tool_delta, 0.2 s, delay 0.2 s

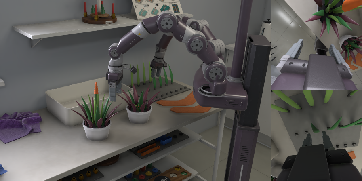R 162 804 2201, -13 98 16, 78 0 62, 39. L -84 638 1460, 0 100 0, 20 0 98, 94. Base. Camera 922, 1 39 92, 100 -2 0

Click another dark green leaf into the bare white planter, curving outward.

R504500528500501500500 L500500500500500500500 B500500500
